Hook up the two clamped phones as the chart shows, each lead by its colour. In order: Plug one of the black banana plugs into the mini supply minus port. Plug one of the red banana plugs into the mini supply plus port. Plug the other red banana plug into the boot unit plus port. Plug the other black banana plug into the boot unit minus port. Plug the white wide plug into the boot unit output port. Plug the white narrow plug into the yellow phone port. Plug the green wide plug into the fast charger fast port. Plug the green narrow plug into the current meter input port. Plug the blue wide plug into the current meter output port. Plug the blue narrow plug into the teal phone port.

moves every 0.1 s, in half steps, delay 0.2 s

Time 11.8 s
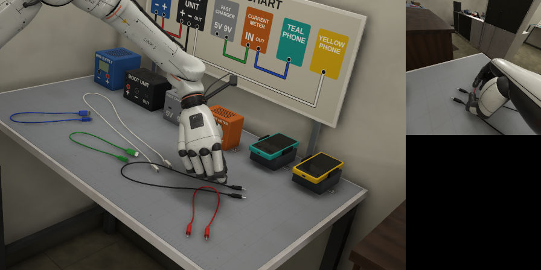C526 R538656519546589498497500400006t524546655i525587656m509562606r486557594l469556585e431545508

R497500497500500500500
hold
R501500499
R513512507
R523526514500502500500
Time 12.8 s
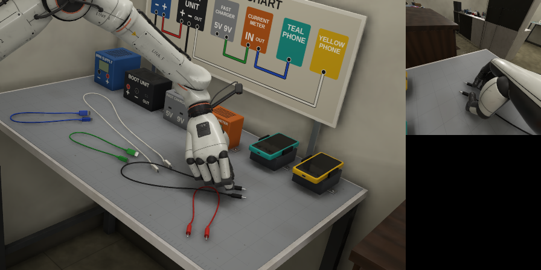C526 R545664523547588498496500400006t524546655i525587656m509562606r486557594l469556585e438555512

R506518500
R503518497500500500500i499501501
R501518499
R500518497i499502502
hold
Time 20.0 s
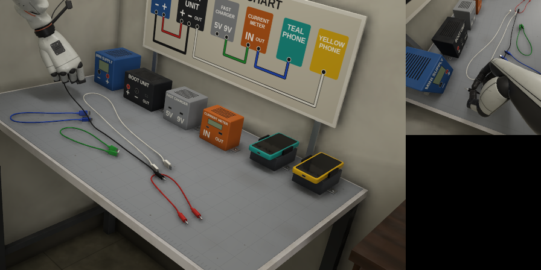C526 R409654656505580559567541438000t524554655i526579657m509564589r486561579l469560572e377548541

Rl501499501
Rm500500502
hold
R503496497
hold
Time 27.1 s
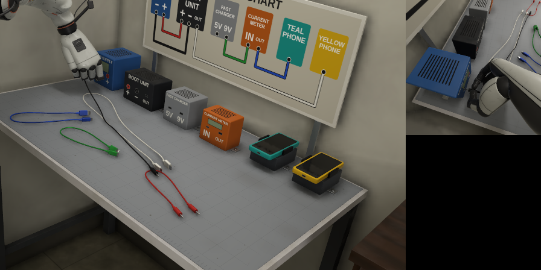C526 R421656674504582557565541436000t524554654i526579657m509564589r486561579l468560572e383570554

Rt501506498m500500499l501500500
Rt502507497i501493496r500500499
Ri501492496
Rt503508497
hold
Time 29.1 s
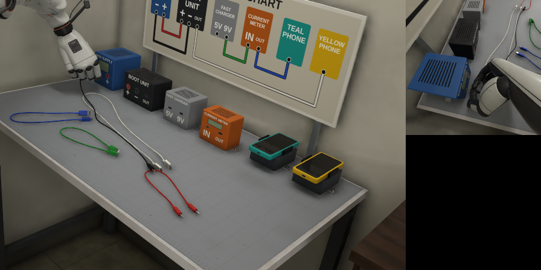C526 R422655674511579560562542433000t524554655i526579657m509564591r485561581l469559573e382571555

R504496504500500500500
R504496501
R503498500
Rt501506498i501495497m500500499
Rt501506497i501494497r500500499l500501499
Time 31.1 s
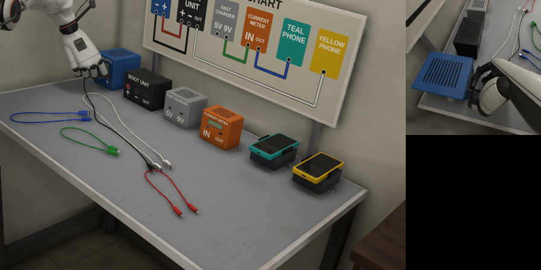C526 R423655676510580559561542433000t522556654i532579658m509564589r486561580l469559572e383577557

hold
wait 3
R517496514
R518496516
hold
hold
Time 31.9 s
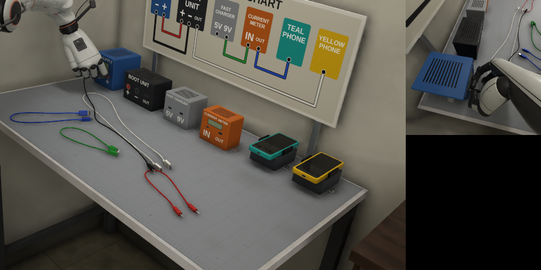C526 R423656677510580559561542432000t521556654i532579657m509564589r486561580l469559572e383579557

R516496513t504513494i497486492
R513496510t502504498i499495498
R508498503t501500500i502500500
R504500499t501499500i504501501
R501496496t500498500i501503501
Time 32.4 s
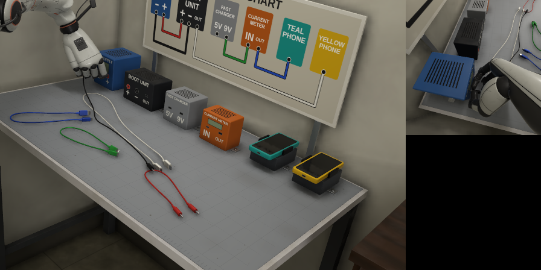C526 R424656677510580559561542433000t522555654i531579656m509564589r486561580l469559572e383577557

R497494492t500497500i501504501
R494496489t501494500i500507500m500499505r500498503l501498503
R492498486i497506500m500499508r500496505l501497504
R492496489t502497500i495503500m500500508r500497509l501498507
R494496492m499500508l500499505
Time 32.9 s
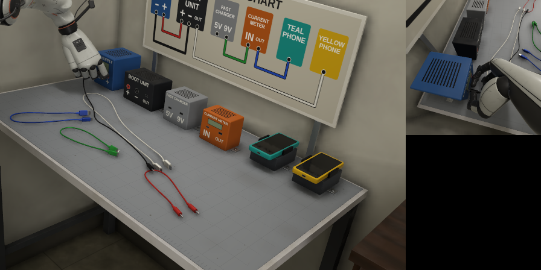C526 R423655675510580559562542434004t523549654i531586657m509563594r486559583l469557575e383573555

R497498494t501499500i497499499m499499507
Rm500499506r500500503l500500502
Ri498500500r500500503l501500502
Ri499500500r500500503l501500502
Rr500500503l501500502
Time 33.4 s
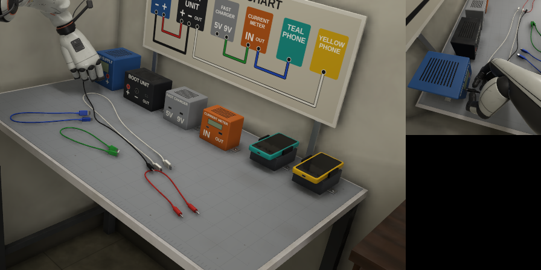C526 R422655674509580559562542434005t524547654i526586656m509562605r486557591l469556581e382571555

Rl500500502
Rt500505500i500495500l500499502
R499500499
Ri500495500
Rt500503500i500495500
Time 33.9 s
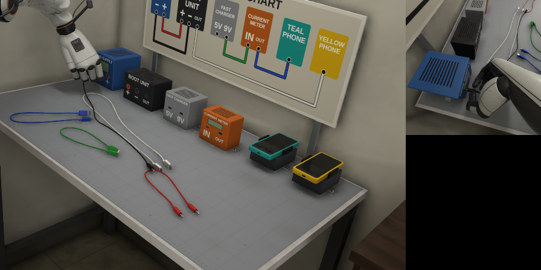C526 R422655674509580559562542434001t524550654i525584657m509562605r486557594l469555584e382571555

Ri501495500
Rt500503500i501494500
Rt501501499i501497498
Rt501507496i501493495m500500497r500500497l501501497
Rt502513493i502488492m500499495r500500496l501501496
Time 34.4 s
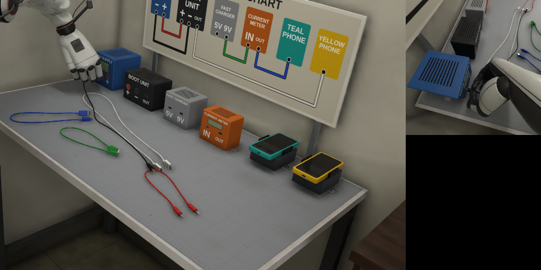C526 R422656674510580559562542434000t524553655i526578658m509562605r486557594l469555585e382572555

Rt502515492i503486492m500500495r500500496l501501496
R501498499t502513494i503488494m500500495r500500496l501501496
R506496503t501508496i501492496m500500496r500500496
R507496507t501509496i500490495m500500496r500501496l500501497
R510496507t502511495i500488494m500500496r500501496l500501497
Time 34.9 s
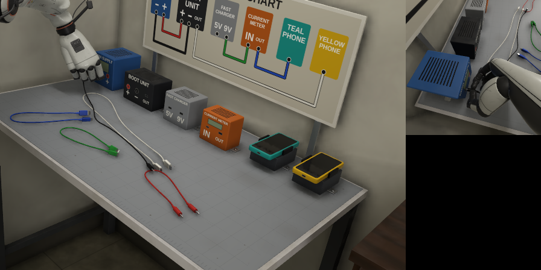C526 R422656675509580559562542434000t524554654i528578657m509562598r486557588l470557579e382572555

R511498508t503513494i502487493m500500496r500501496l500501497
R511496508t504514493i503485492m500500496r499501496l500501497
R510496507t505516492i503484490m500501497r499501496l500501497
Ri503483490m500502498l500501498
R507498504m500502498r500502498
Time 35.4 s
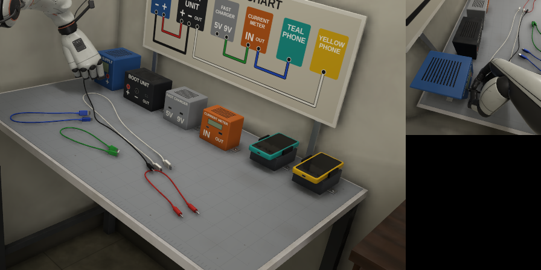C526 R423656676509580559562542433000t522554654i526578657m509562591r486559581l469559573e383576556

hold
R507496504
R508496506
R513496510t506516492i500482489
hold
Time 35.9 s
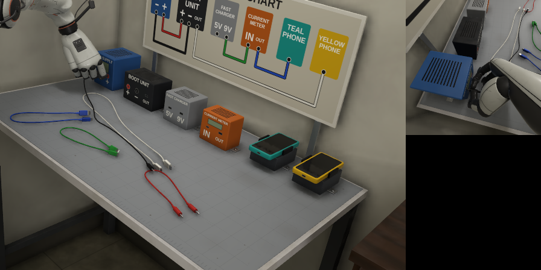C526 R423656676510580559562542433000t522555654i530579658m509564589r486560580l469559572e383576556

hold
hold
hold
R500498497
R499498493
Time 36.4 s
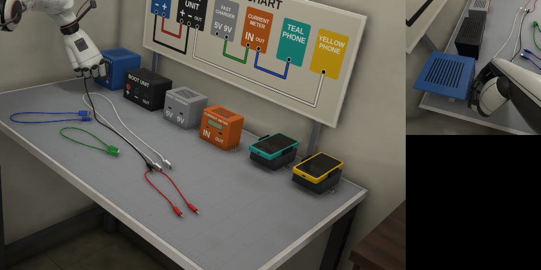C526 R424656677509580559562542434000t522554654i526578657m509564589r486560580l469559572e383578557

R499498493
Rt506515492i503485491
Rt506517491i504484490
hold
Rt504513493i503488493
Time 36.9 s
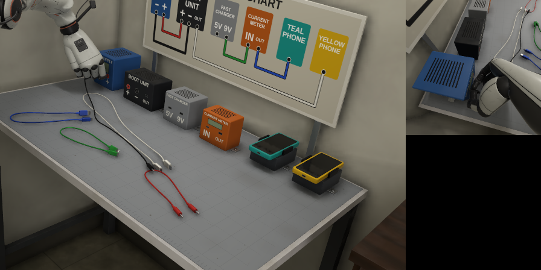C526 R424656677509580559562542434000t524554655i526578657m509564589r486560580l469559572e383576557

Rt502505498i501496498
Rt500499500i500501500
R499496496t500498500
Rt500498500i499502500
Rt500498500i500503500
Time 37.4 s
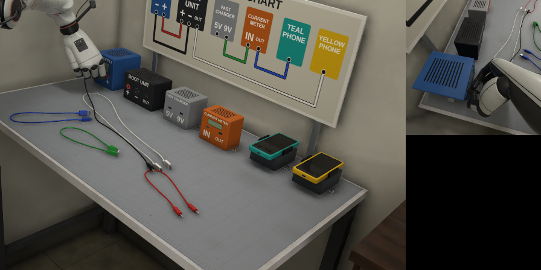C526 R424656677509580559562542434000t524552655i526579657m509564589r486560580l469559572e383576556

Rt500495500i499507500m500499503r500499502l500499502
Rt500495500i499507500m500499508r500496504
Rm500497510r500498508l501497507
Rm499499510r500499506l501499504
Rt501499500i500500499m499500507r500500504l502497505
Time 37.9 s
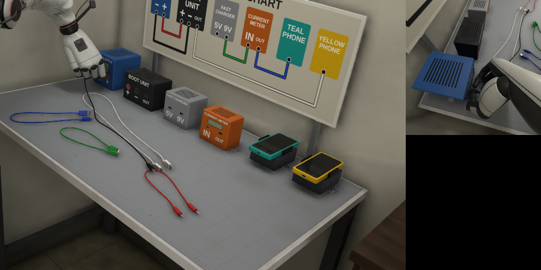C526 R424656677509580559562542434006t524547655i525587657m509562597r486557585l469557576e383576556

Rm500500503r500500503l501498504
R499496496m500501503r500500503
R497488492r500500503l500500502
R496478484r500500503l500500502
R490470479m500500501r500500503l500501502
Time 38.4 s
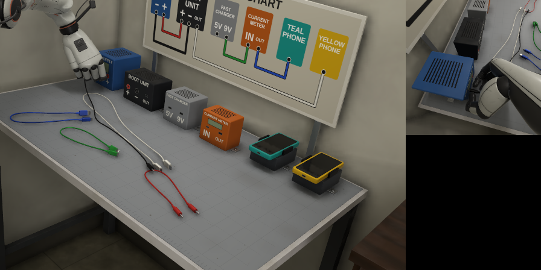C526 R424655676509580559562542434007t525546655i525588657m509562604r486557591l470555582e383575556

R483464477
R479464479
R479466479
R483474483
R489482489
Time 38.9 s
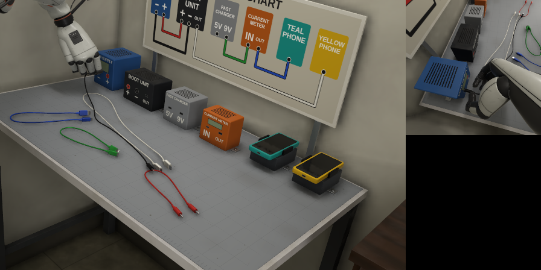C526 R419647671510580560562542434007t525546655i525587657m509562605r486557594l470555584e381564551

R494490494
hold
hold
hold
hold
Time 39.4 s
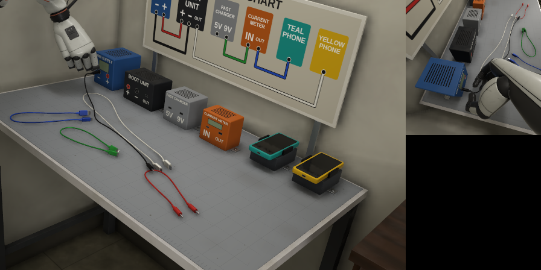C526 R418644670509580559562542434007t525546655i525587657m509562605r486557594l470555584e380562550

R500498497
R501498496
R517498466497508500500
R537498429494520500500
R549496411494524500500
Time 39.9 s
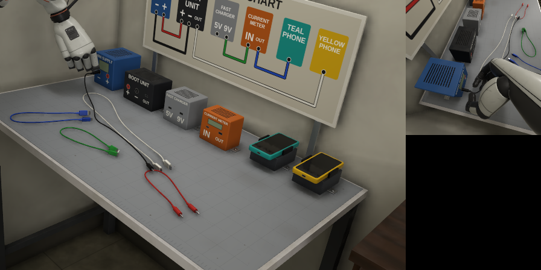C526 R418645669510580559562541433007t525546655i525587657m509562605r486557594l470555584e380562550

R551498407493526501500
R552498405490526501500
R551496409490526501500
R552496408490528501500
R551498407489528500500
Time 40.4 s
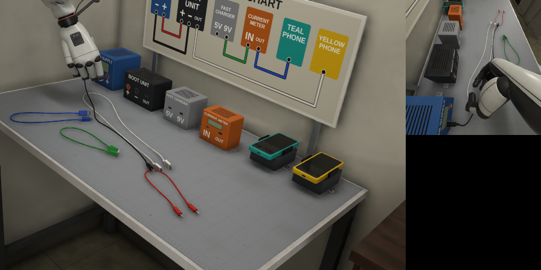C526 R434644643523584550543537418007t525546655i525587657m509562605r486557594l470555584e386548540

R551498407490526499500
R552498408490526499500
R552498408490528501500
R552498408490528501500
R552498408490526499500
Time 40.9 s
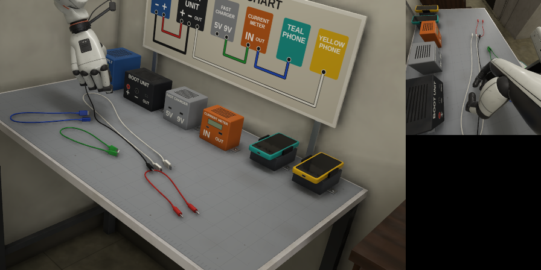C526 R448645617532587536521531407007t525546655i525587657m509562605r486557594l470555584e391541532

R551498409490526499500
R552498408490528501500
R552498411490528501500
R552498408492528500500
R552498408492526500500
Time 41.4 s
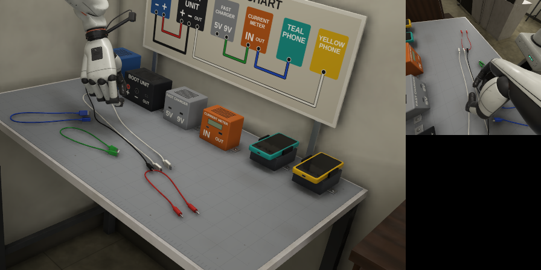C526 R461645594538590523499525403007t525546655i525587657m509562605r486557594l470555584e396537526

R554498407490526499500
R552498408490526499500
R552500408490528501500
R552500411490526501500
R554500409490526499500
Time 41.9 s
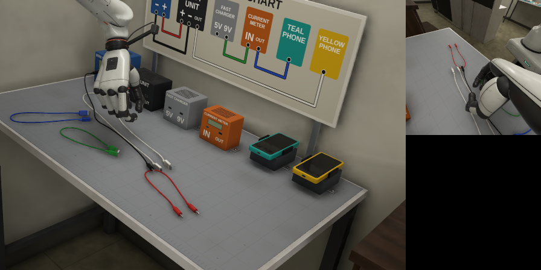C526 R477645566541591505473517405007t525546655i525587657m509562605r486557594l470555584e405535519

R552498408490526499500
R552498408492526500500
R552498408492526500500
R552498411492526500500
R552500411490526499500
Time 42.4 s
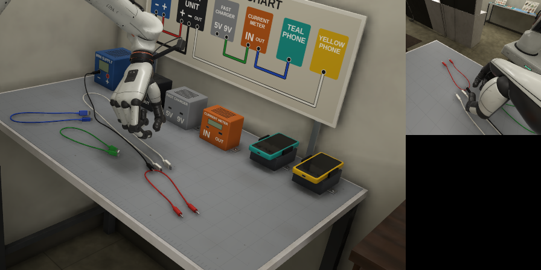C526 R491645540539591488451510413007t525546655i525587657m509562605r486557594l470555584e415537514

R552506411490526499500
R552512411492526500500
R549524414492524500500
R545534418492522500500
R540542429493520499500
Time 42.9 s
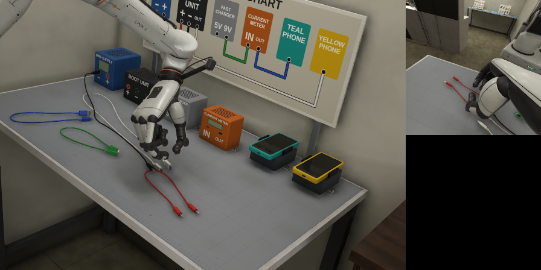C526 R505648515533590472431503427007t525546655i525587657m509562605r486557594l470555584e428543509

R535546439494516497500
R525538455496512499500
R516524470496508499500
R507510484
hold
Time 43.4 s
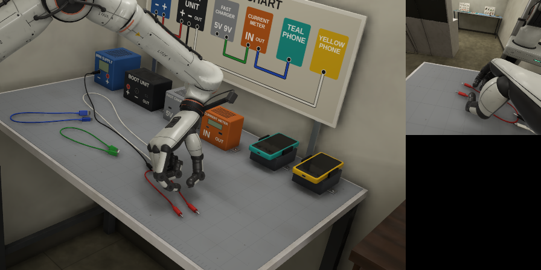C526 R513658500528588463421499438007t525546655i525587657m509562605r486557594l470555584e439553506

hold
hold
hold
hold
R497500500
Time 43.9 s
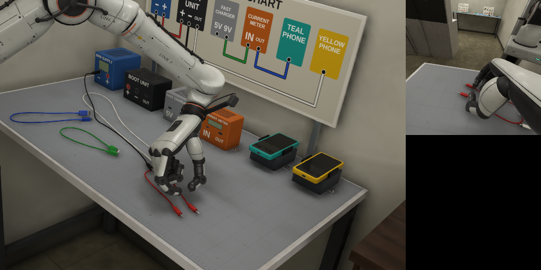C526 R514659499529588463421500438007t525546655i525587657m509562605r486557594l470555584e439553506

hold
hold
hold
R511512494
R521524490
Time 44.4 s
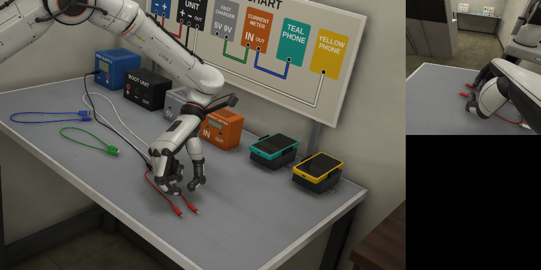C526 R513659500529588463421500438007t525546655i525587657m509562605r486557594l470555584e439553506

R520528489500498500500
R514522492
R507518493
R503516494
R500510497
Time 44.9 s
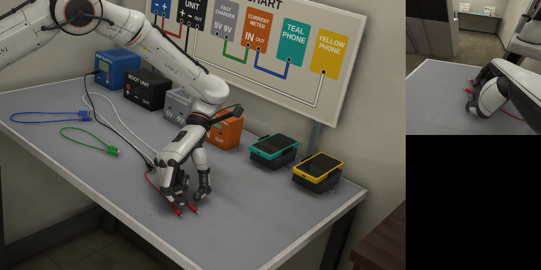C526 R518666498529588463422499438007t525546655i525587657m509562605r486557594l470555584e443558507

R500508497
Ri500500501
R500508497
hold
Ri499500501
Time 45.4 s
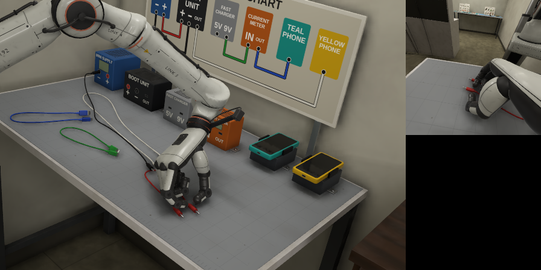C526 R518666497528588462422499438007t525546655i525587656m509562605r486557594l470555584e444559507

Rt500503500i500498501
R500506497t500505500i500496501
R500504497i500496500
Rt500504500i500495500
Ri500496500
